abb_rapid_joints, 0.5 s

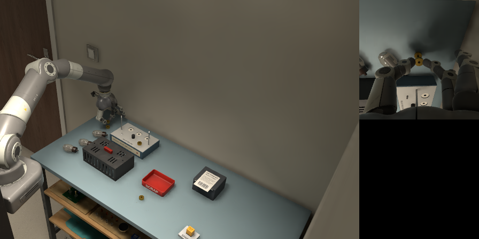R joints -18 69 -34 61 19 65 -19, 789 13 59, 7 -2 -100, 96 -25 7, 17, tips 0 -21 175, 30 94 177, 0 19 178, -30 94 177. Torso joints 873. Base. Camera -629 -861 1272, 77 25 -58, 37 -93 9
MoveAbsJ [-18.0,69.0,-33.7,61.1,19.4,64.9,-19.2], vmax, fine, tool0;
g_MoveTo 16.8;
Set_thumb [0.0,-21.2,175.3];
Set_index [30.3,94.2,176.6];
Set_middle [0.0,18.9,177.6];
Set_ring [-30.3,94.4,176.6];
Set_torso [873.3];
Set_base [0.0,0.0,0.0];

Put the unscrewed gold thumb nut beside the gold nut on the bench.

MoveAbsJ [-17.8,70.7,-32.9,61.0,20.5,62.4,-18.5], vmax, fine, tool0;
g_MoveTo 1.7;
Set_thumb [0.0,-11.3,172.0];
Set_index [30.3,94.1,176.7];
Set_middle [0.0,3.5,171.3];
Set_ring [-30.3,94.3,176.6];
